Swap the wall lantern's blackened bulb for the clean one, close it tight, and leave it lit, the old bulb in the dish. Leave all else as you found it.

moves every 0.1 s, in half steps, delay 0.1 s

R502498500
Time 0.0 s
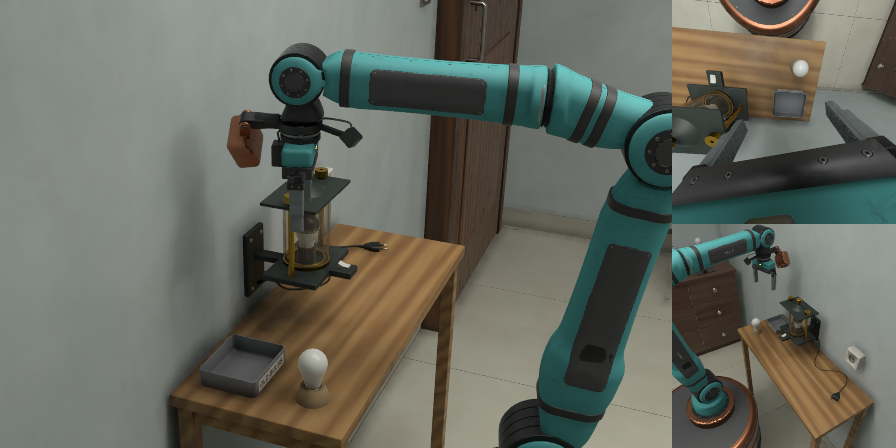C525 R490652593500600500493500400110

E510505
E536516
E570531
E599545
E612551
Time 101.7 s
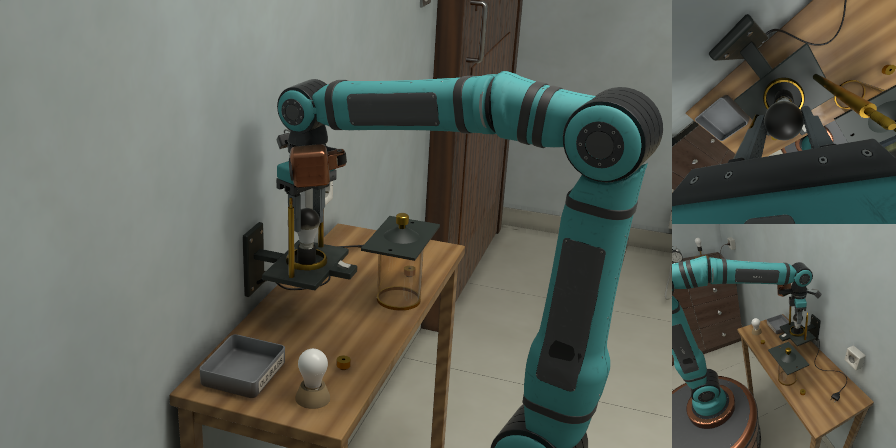C525 R491681646500600500570500571050

R501494499500628500500
R501500498500640500500
R503500499500642500500
R502500498500644500500
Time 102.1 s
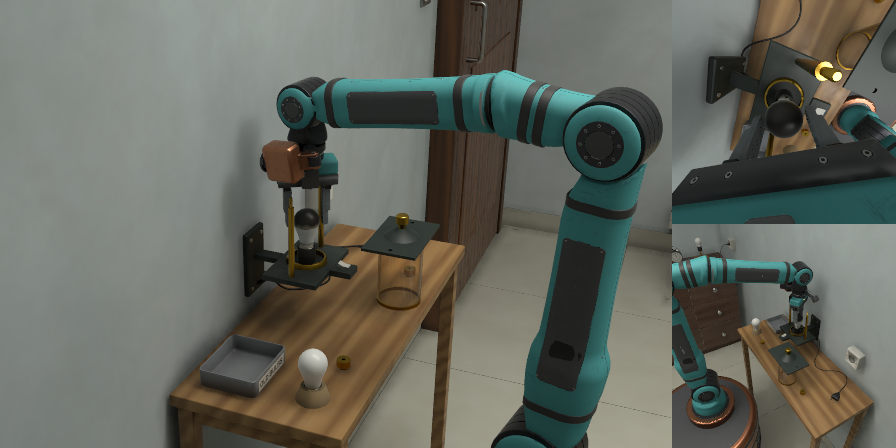C525 R491680646500600500599500510057

R502500500500644502500
R502500500500644502500
R502498499501642502500
R502498499500642500500
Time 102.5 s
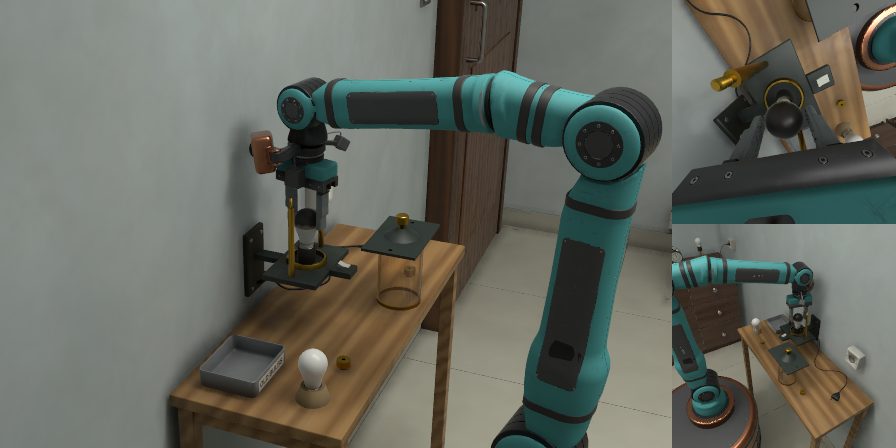C525 R491680646500600500575500434057

R501498499500642500500
R501500498500644500500
R503498499502644501500
R502498498502644500500
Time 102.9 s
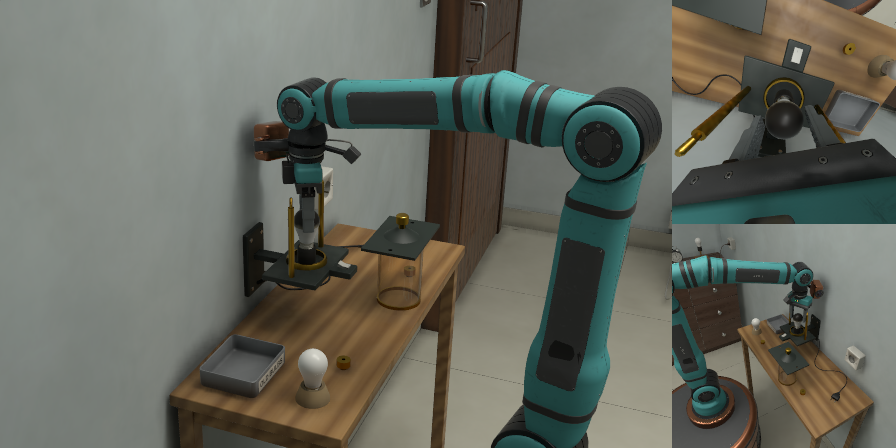C525 R491680646500600499502499400057

R502498498502642500500
R501500497500642500500
R502500499500642500500
R502498499500644500500
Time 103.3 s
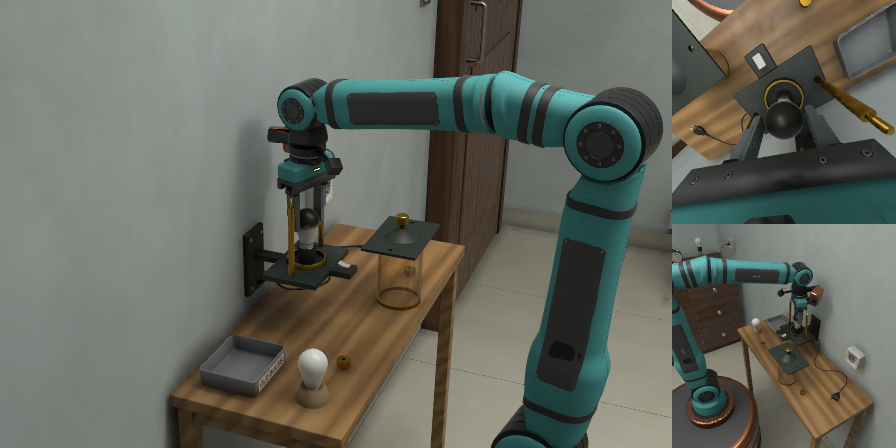C525 R491680646500600500428500430057

R501498498500644500500
R501498498500644500500
R502498499500642500500
R502498498500642500500
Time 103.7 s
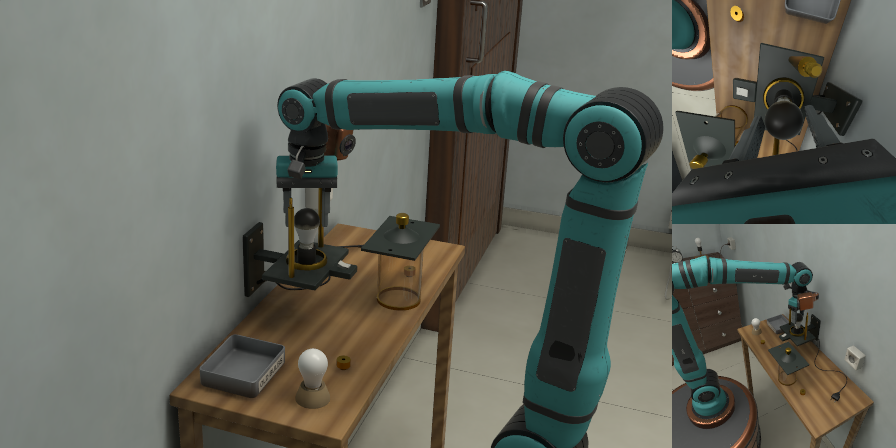C525 R491680646499600500400499506057

R502498498500642500500
R502500499499644498500
R502500499497640499500
R503500500499606499500
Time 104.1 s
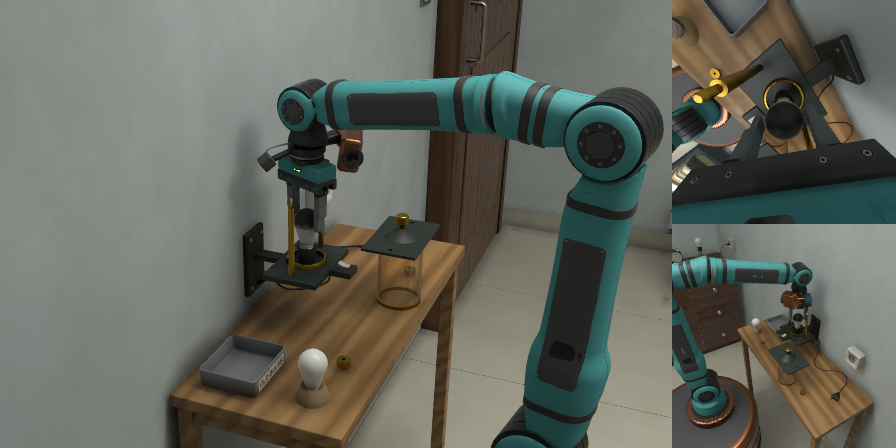C525 R491680646500600500437500577057

R503498499500562500500
hold
hold
hold
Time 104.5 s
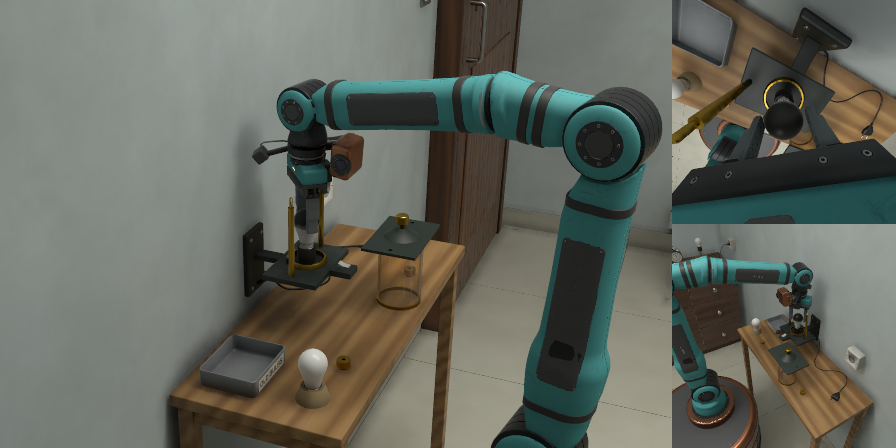C525 R491681646500600500469500595057

hold
R501498498499490502495
R501498498500474500500
R503496499500436500495
R503496499500400500500
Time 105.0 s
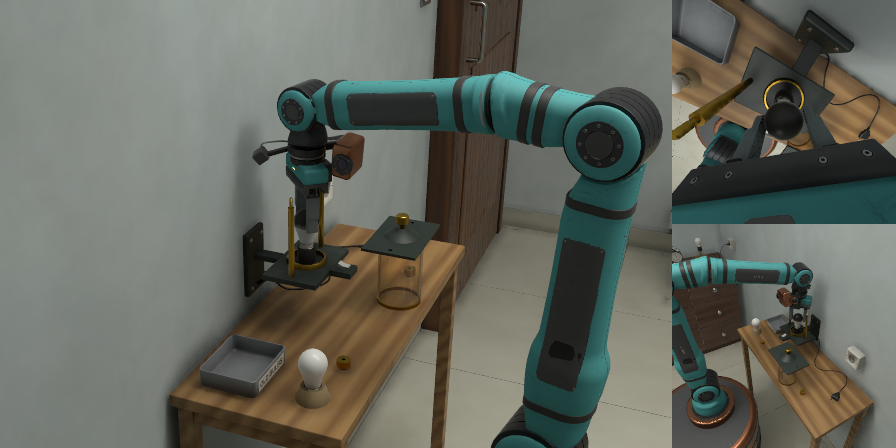C525 R491681646500600500462500592049

R503496499500374500495
R501494498500364500500
R501494499500360500500
R502492499500358500500
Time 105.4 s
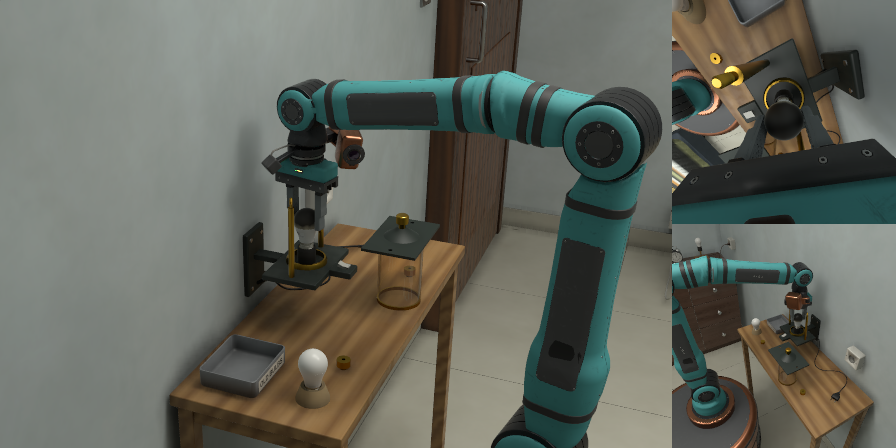C525 R491681646500600500411500546048

R502492499500358500500
R502490498500360500500
R502490498500360500500
R502490499500360500500
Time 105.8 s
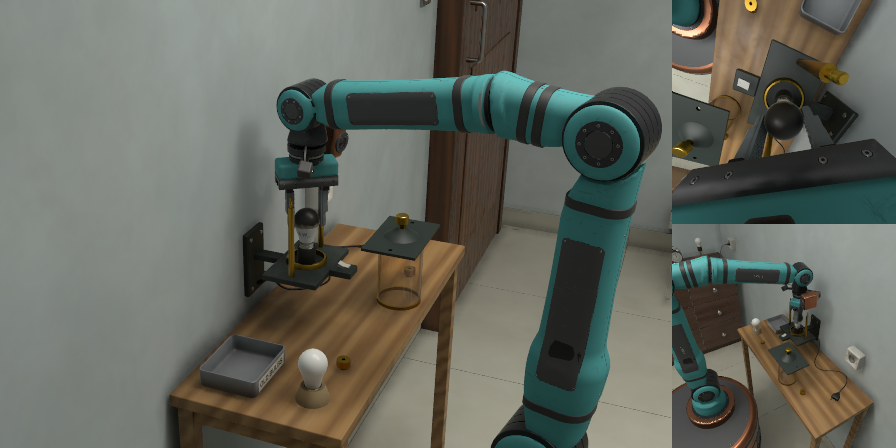C525 R491680646500600500406500467048

R503488499500358500500
R503488500500358500500
R503488497501358502500
R504488498501360502500
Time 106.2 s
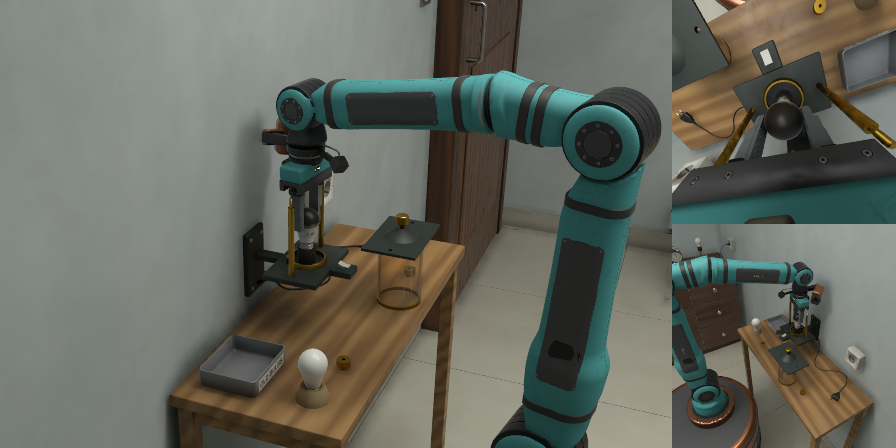C525 R491680646501600500459500409048

R502488499501360502500
R502488498500360500500
R502488498500360500500
R502488499500358500500
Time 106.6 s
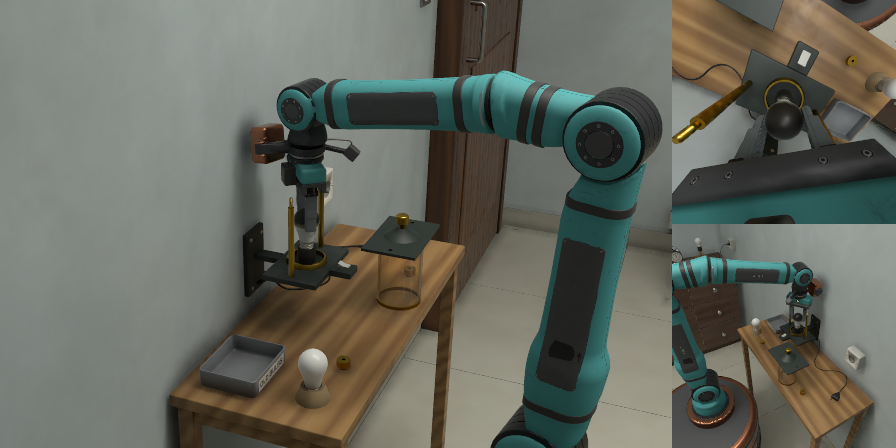C525 R491680646500600500538500407048

R503488499500358500500
R503488500500358500500
R502488499500360500500
R502488499500360500500
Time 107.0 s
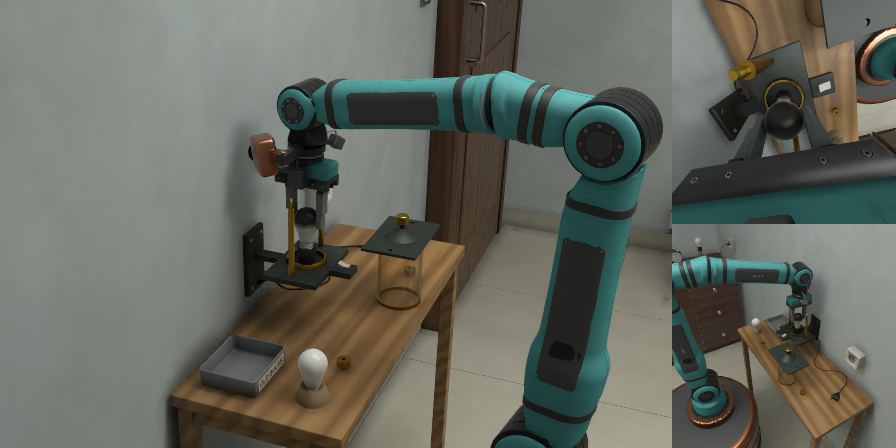C525 R491680646500600500593500464048

R502488500500360500500
R502488498500360500500
R502488498500362500500
R503488499500396500500
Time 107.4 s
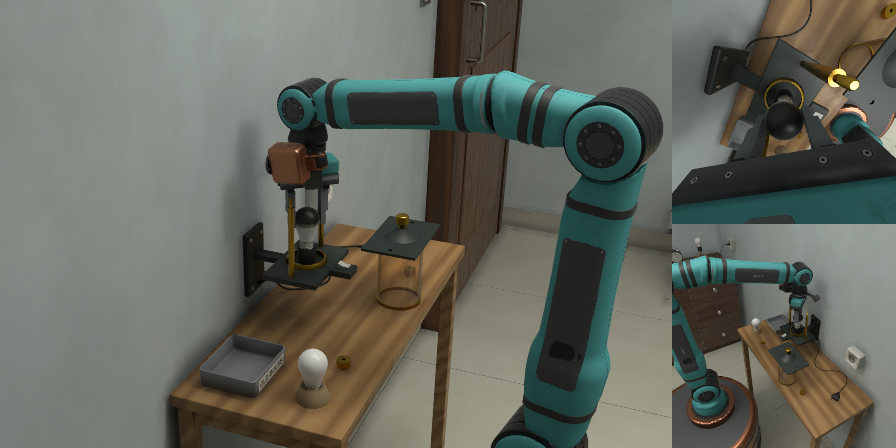C525 R491680646500600500591500542048

R503488499500438500500
hold
hold
hold
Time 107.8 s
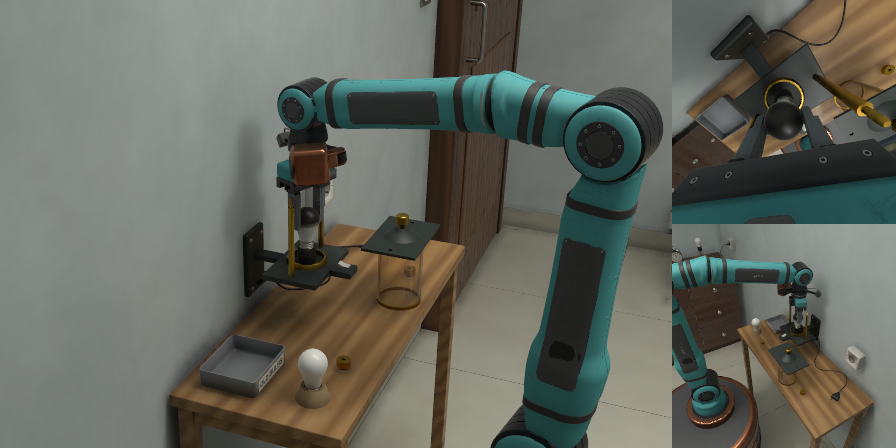C525 R491680646500600500569500572048

hold
R501490499500546500510
R501490499500592500509
R501490499500630500500
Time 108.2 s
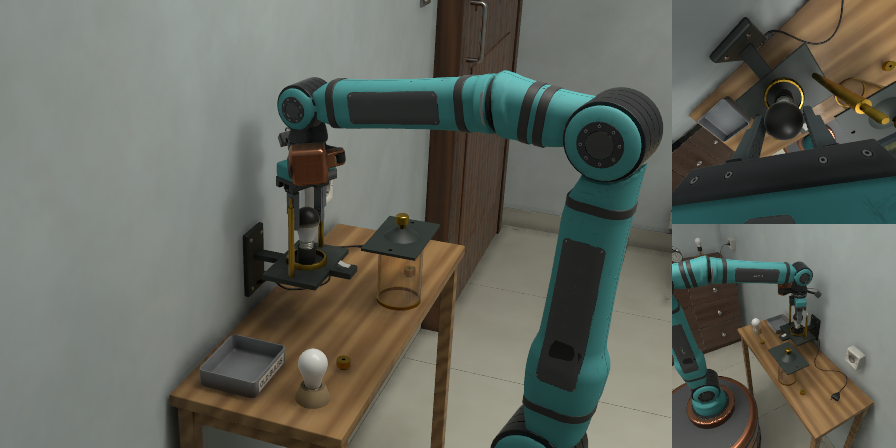C525 R491679646500600500577500564058

R501500498500642500500
R501502498500644500500
R502500498500644500500
R502500498500644500500
